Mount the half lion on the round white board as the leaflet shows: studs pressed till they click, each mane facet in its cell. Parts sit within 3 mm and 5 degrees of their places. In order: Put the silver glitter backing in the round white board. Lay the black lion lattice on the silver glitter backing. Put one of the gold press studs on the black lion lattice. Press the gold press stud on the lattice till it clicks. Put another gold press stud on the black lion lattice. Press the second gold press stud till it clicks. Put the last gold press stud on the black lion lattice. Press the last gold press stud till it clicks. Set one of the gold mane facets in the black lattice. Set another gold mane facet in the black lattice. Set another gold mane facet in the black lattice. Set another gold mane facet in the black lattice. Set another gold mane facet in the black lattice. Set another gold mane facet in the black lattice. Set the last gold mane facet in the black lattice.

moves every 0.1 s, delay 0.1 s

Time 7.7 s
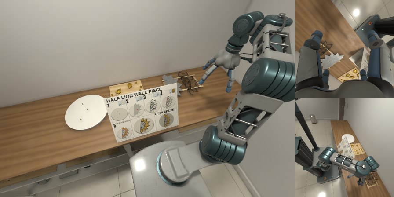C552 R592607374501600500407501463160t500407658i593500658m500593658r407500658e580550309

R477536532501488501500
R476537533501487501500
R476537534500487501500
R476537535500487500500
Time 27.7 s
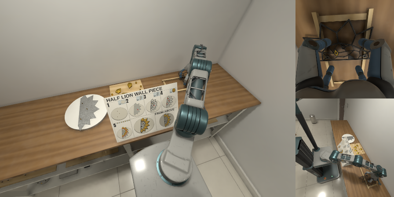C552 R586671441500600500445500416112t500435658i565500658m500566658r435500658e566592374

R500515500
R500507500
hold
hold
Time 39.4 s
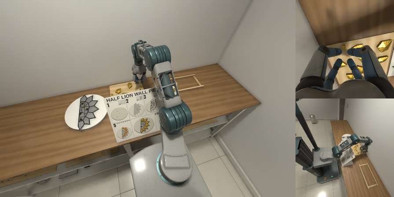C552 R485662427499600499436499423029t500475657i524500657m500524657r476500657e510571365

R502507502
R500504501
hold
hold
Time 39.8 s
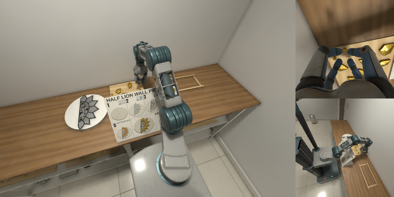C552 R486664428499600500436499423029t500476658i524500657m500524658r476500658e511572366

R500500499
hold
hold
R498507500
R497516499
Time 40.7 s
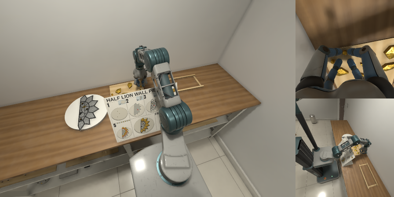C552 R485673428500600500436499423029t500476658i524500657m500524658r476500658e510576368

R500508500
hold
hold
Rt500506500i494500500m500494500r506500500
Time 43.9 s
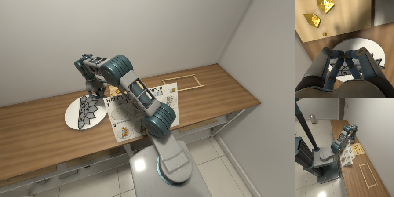C552 R413658381500600500436500423011t500485657i515500657m500515657r485500657e471570343

R453496470
R459497474
R466499479
R479503487
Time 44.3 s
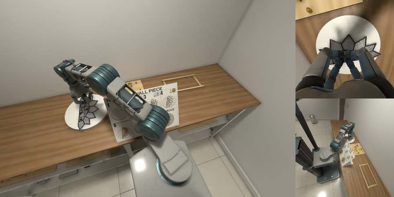C552 R395657369500600500436500423011t500485657i515500657m500515657r485500657e458576336

R489508493
R496508498
R499505500
hold
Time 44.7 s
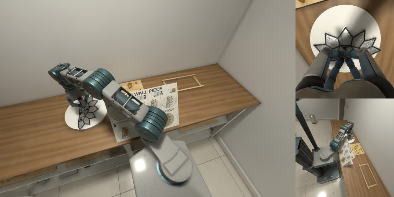C552 R390659367500600500436500424011t500485657i515500657m500515657r485500657e453580334

hold
hold
R500508500
R500516500i494499497r504499499
R501523501
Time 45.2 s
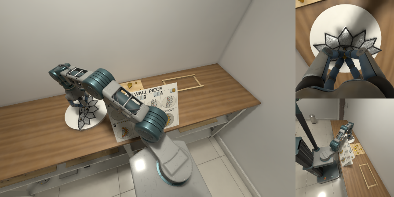C552 R390660367499600500436500423011t500485657i515500657m500515657r485500657e453580334

R501525501
R501521500
R500515500
R500507500
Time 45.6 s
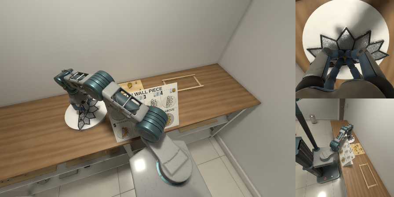C552 R390670367500600500436500423011t500485657i515500657m500515657r485500657e452584335

hold
hold
Rt500501500i497500499m500497499r502500499
Rt500501500i501500500m500499500r501500500
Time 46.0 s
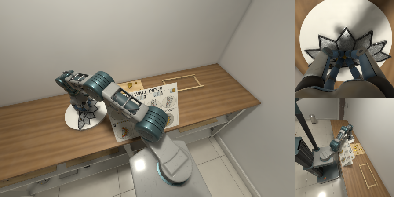C552 R390672367499600500436500423011t500485657i515500657m500515657r485500657e452584336

Rt500498500i502500500m500502500r498500500
Rt500496500i504500500m500504500r496500500
hold
Rr496500500
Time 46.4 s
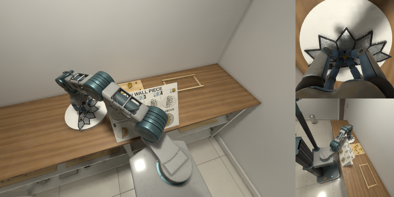C552 R390672367499600500436500423014t500484657i517500657m500517657r484500658e452584336

Ri502500500m500502500
Rt500499500
R500498500t500499500
R500494500t500499500m500501500
R500493500t500504500i496500500m500496500r505500500
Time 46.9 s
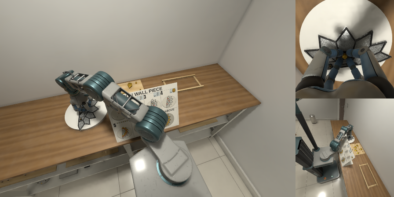C552 R390672367500600500436500423021t500480657i520500657m500520657r479500658e452584336

hold
Rm500496500r505500500
Rt500504500i496500500m500496500r505500500
Rt500504500i496500500m500496500r505500500
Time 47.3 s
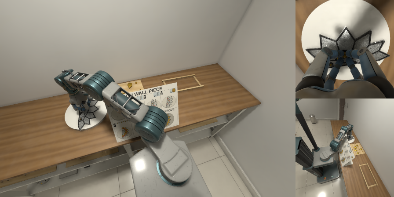C552 R390670367500600500436500423014t500484657i517500657m500517657r484500658e452584335

Rt500504500i496500500m500496500r505500500
Rt500504500i496500500m500495500r506500499
Rt500501500i496500500m500495500r500500499
Rt500501499i498500499m500498499r504500498
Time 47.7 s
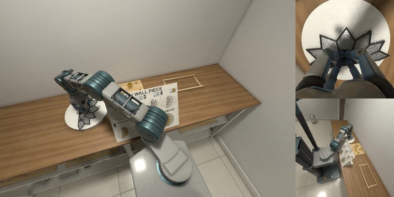C552 R390670367499600500436500423007t500487658i513500657m500513658r487500658e452584335

Rt500505497i493500496m500493496r510500495
R500502500m500493495
R500505500i493500496m500493496
R500507500
R500510500
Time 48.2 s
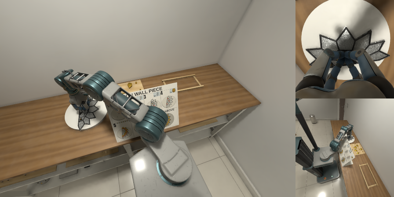C552 R390670367499600500436500423004t500489657i512500657m500511657r489500657e452584335

R500512500i494500497
R501512500
R501512500
hold
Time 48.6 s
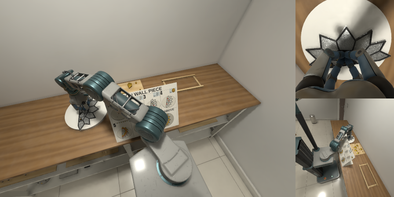C552 R389671367499600500436499423003t500489656i512500656m500511657r489500657e451584336

R501510500
R501507500
R501506500t500502499i497500498m500497498r504500498
Rt500501500i499500500m500499500r501500500
Rt500498500i502500500m500502500r498500500
Rt500496500i504500500m500504500r496500500
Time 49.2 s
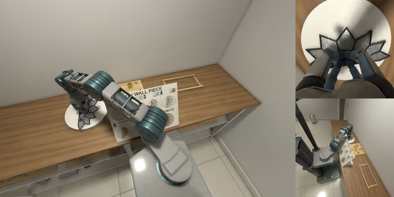C552 R390671367499600500436499423004t500488657i512500656m500512657r489500657e452584336

Rt500492500i507500500m500507500r491500500
Rt500492501i509500501m500508501r491500500
R500503500t500493501i509500501m500507501r492500500
Rt500498501i503500501m500503501r497500500
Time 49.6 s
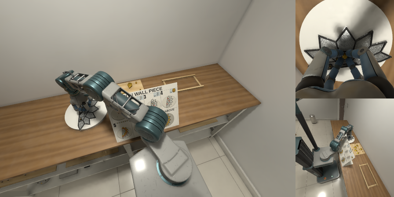C552 R390672367500600500436500423019t500481657i519500657m500519657r481500657e452584335

Ri500500501r500500501
Rt500505500i496500500m500495500r504500500
Rt500505500i495500500m500494500r505500500
Ri495500500r505500500
Rt500503499i495500498m500495498r505500498
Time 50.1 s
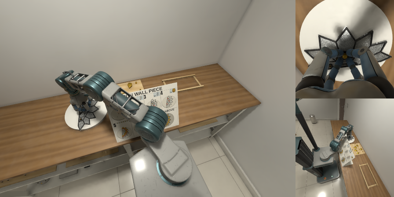C552 R390672367500600500436500423016t500482658i519500657m500518658r481500657e452585336

Rt500506497i491500496m500491495r510500496
R500499500t500508496i489500494m500488493r511500494
R500497500t500506497i491500496m500490495r509500496
R501494500
R501490500t500506497
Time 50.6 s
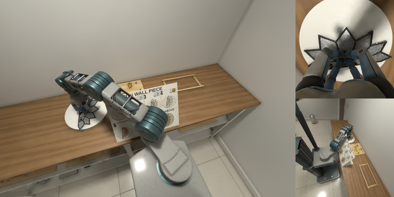C552 R390672367500600500436500423010t500485657i515500656m500515657r486500656e452585335

R500485500
R500483500t500502499i497500498m500496498r503500498
R500481500t500496502i504500502m500504502r496500502
R500481500
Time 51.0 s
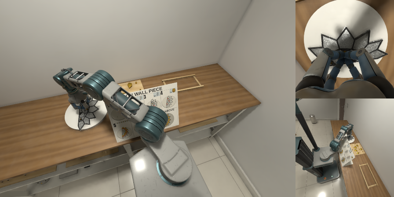C552 R390667367499600500436500423004t500488655i511500655m500511655r489500655e453582335

R500485500t500497502i503500502m500504502
R500490500r498500501
R500494500
R500497500
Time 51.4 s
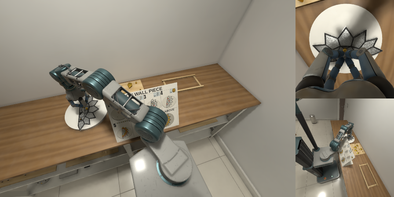C552 R390660367499600500436500423011t500485657i515500657m500515657r485500657e453580334

hold
hold
R507500505500503500500t500488500i512500500m500512500r488500500
R515500511500507500500
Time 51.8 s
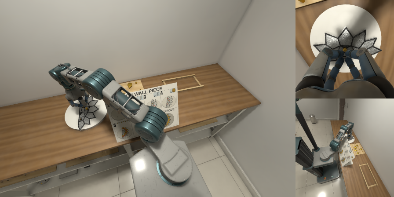C552 R390660367500600500436500423012t500485658i515500657m500515657r485500657e453580334

R527500521500512500500
R535500528500515500500e525490516
R541501533500518500500
R545501535500519500500
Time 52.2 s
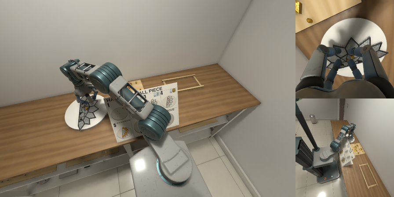C552 R402660376499600500423500436035t500473658i527500657m500527657r473500657e460576339

R546501535500520500500
R546500535500520500500
R546500536499520500500
R546501536499520499500
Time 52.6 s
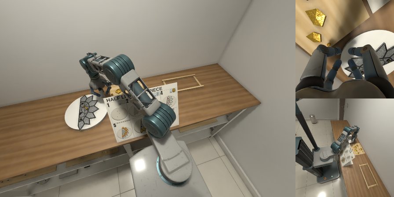C552 R421660391499600500408499461035t500473658i527500657m500527657r473500657e472572346

R545500536500520499500
R545500535500519500500
R546501536500519500500
R546501536500520500500
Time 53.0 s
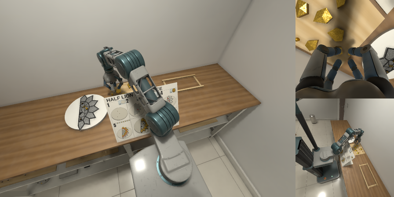C552 R440660406499600500401499489035t500473658i527500657m500527657r473500657e482571353

R545501535500520500500
R545500535500520500500
R545500536500520500500
R545501535500519499500
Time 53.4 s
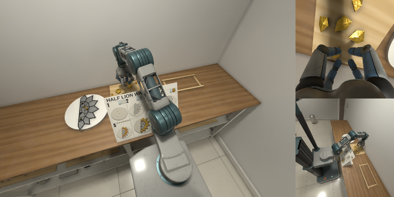C552 R459660422499600500402499518035t500473658i527500657m500527657r473500657e492573361

R539502531501517500500
R532503525501515500500
R521506516500509500500
R510509508500504500500
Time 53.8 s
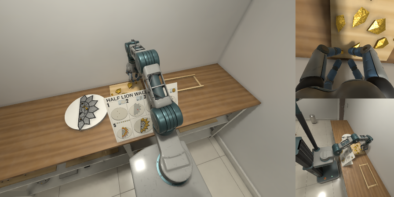C552 R474661434499600500409500541035t500473658i527500657m500527657r473500657e499578368

R502508503
R501505501
R500502500
hold
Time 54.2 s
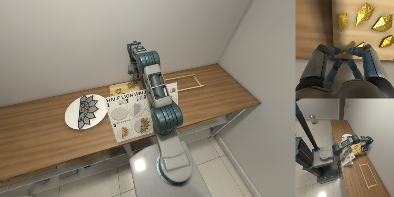C552 R476664435499600500410500543035t500473658i527500657m500527657r473500657e501580370

hold
hold
hold
R500507500
R500515501
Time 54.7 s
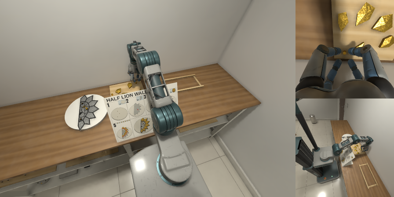C552 R475664435499600500409499542035t500473658i527500657m500527657r473500657e500580370

R500524501
R500527501
R500523500
R500516500
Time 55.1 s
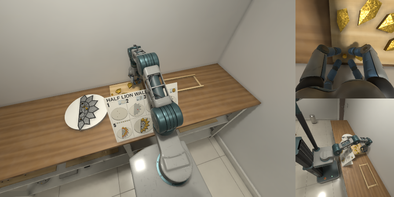C552 R475673435500600500409500542035t500473658i527500657m500527657r473500657e500584372

R500508500
hold
hold
Rt500505500i496500500m500495500r504500500
hold
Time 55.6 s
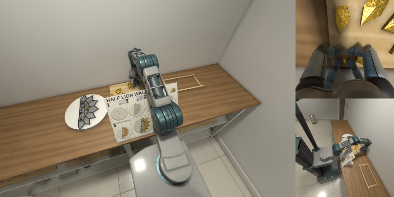C552 R475677435500600500409500542035t500473657i527500657m500527657r473500657e499586372

Rt500505500i496500500m500495500r504500500
Rt500505500i496500500m500495500r504500500
Rt500504500i496500500m500495500r504500500
Ri496500500m500499500r499500500
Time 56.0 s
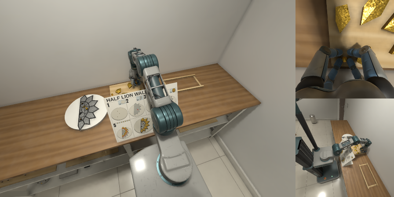C552 R475677435500600500409500542023t500479658i522500657m500522658r477500657e499586372

Rt500502499i497500499m500496498r504500498
Rt500501498i497500498m500495497r505500497
Rt500503498i496500498m500493497r507500497
Rt500502499r507500498
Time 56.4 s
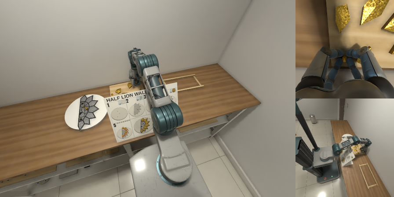C552 R475677435499600500409499542019t500482656i518500656m500520657r478500657e500586372

Rt500502500
hold
hold
hold
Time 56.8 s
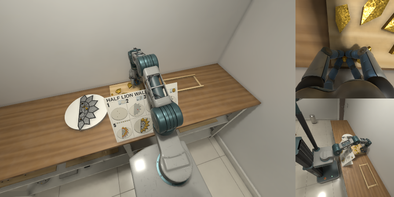C552 R475677435499600500409499542016t500484656i516500655m500520657r479500657e500586372

R499492499
R496484496
R486480485
R475482474
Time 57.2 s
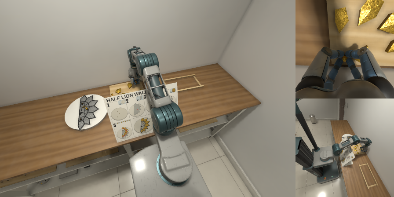C552 R474673434499600500410499543016t500484656i516500655m500520657r479500657e499584371

R466485466
R463488461
R461490459
R461491459
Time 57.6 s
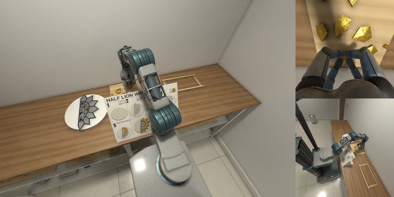C552 R460667419499600501409499542016t500484656i516500655m500520657r479500657e493574363

R461492459
R461492459
R461492459
R460492458
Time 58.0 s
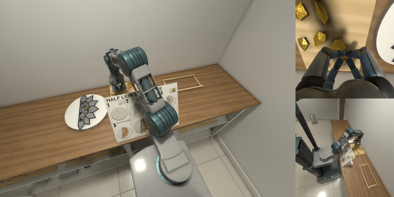C552 R444664402499600501410499543016t500484656i516500655m500520657r479500657e486567352

R461492459
R460493459
R461494459
R460494458
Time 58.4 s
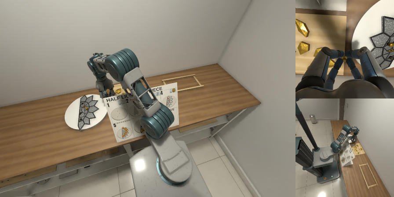C552 R429661387500600500410499543016t500484656i516500655m500520657r479500657e477564343

R460494459
R460495459
R460496459
R460495458
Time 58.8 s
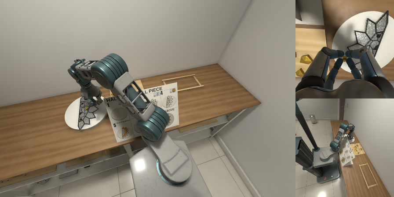C552 R411659367500600500410500543016t500484656i516500655m500520657r479500657e468564333

R461495458
R462496460
R465497464
R471499470
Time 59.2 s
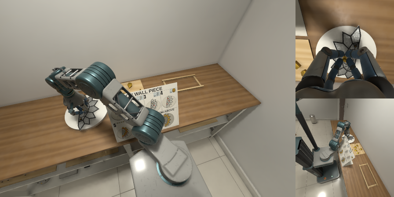C552 R395657350500600500409500543016t500484656i516500655m500520657r479500657e458566324

R482503481
R491508491
R496508497
R499505499
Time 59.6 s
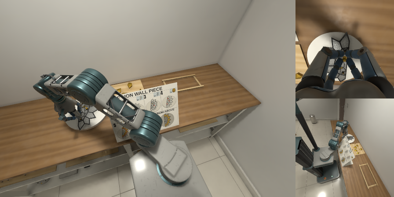C552 R388659343500600500409500543016t500484656i516500655m500520657r479500657e452569319

hold
hold
hold
hold
R500508501
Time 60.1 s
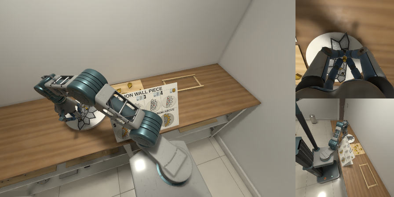C552 R388659343500600500409500542016t500484656i516500655m500520657r479500657e452569319

R500517502
R500524503
R501525502
R501520501
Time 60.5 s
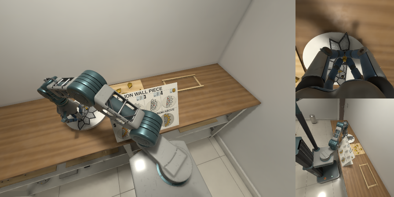C552 R388666343500600500409500542016t500484656i516500655m500520657r479500657e450572320

R500514500
R500507500
hold
hold
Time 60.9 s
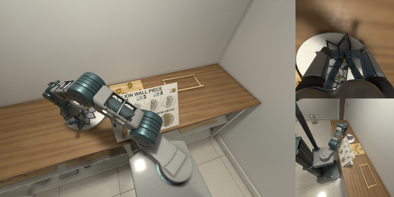C552 R387672343500600500409499542016t500484656i516500655m500520657r479500657e449574321

hold
Rr505500498
Rt500497501i503500501m500498499r502500499
Rt500492502i508500502m500503500r497500500
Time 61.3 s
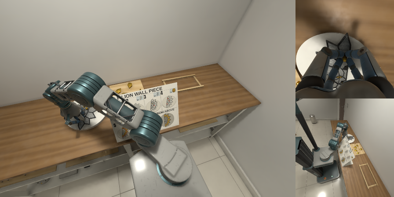C552 R387672344499600500409499542016t500484656i516500655m500520657r479500657e449574321

Rt500489501i511500502m500507500r494500500
Rt500491501m500507500r493500500
Rm500506500
Rm500502500r498500500
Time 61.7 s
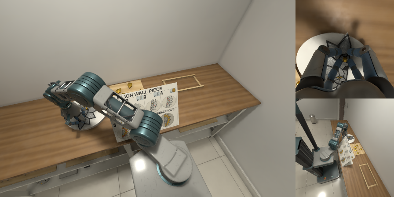C552 R388672344500600500409500542032t500474657i525500657m500526657r475500657e449574321

Ri501500500
R500499500
R500495500
R500492500t500505500i496500500m500495500r504500500
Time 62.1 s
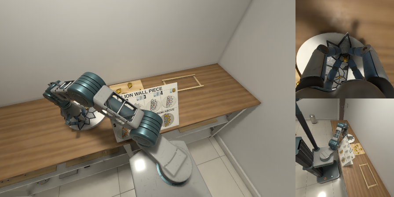C552 R388672344500600500409500542036t500473658i527500657m500528657r472500657e449574321

R499490502
R498491504t500505500i496500500r504500500
R498495506t500501500i499500500m500499500r502500500
R497500507t500504498i495500498m500495498r505500498
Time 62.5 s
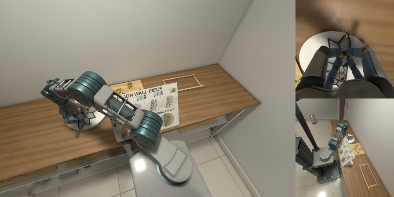C552 R387668345500600500409500542026t500478658i523500657m500523657r476500657e449573321

R498504505t500501500i498500500m500498500r502500500
R499506501t500504498i495500498m500495498r504500498
R500504499t500506497i491500496m500491496r508500496
R501502500t500499501i502500501m500501501r498500501
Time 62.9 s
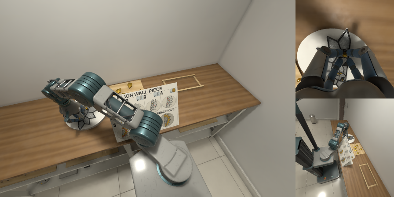C552 R386669346500600500409500543022t500480657i520500656m500521657r479500656e448575322

Rt500500501i498500500m500498500r502500500
R500500500t500503499i495500498m500495498r505500498
Rt500498501i503500502m500503502r498500502
Rt500502501i500500502m500499502r500500502
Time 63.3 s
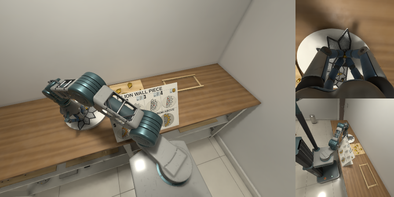C552 R387670346500600500409500542012t500484656i515500655m500515655r484500655e448575322

Ri501500503r499500503
Rt500504501i497500501m500497501r502500501
Rt500504500i496500500m500496500r504500500
Rt500505500i495500500m500495500r505500500
